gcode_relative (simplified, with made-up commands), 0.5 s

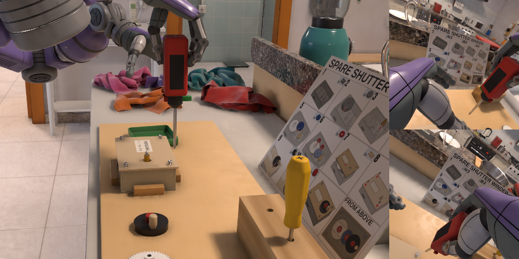R 551 -57 281, -1 1 -100, 100 -4 -1, 36, tips 15 20 124, 22 71 126, 4 71 125, -13 71 122. L 523 64 227, -7 -84 -54, -100 8 0, 83, tips 15 2 125, 21 -96 126, 4 -97 126, -13 -97 122. Base. Camera 414 -905 445, 19 92 -33, 98 -19 3

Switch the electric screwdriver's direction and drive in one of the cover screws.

T1 G91 G1 X-24.0 Y42.2 Z-0.6 A0.4 B0.2 C-0.6 S20.5
T2 G91 G1 X0.1 Y-31.5 Z1.5 A0.0 B0.0 C0.0 S84.9
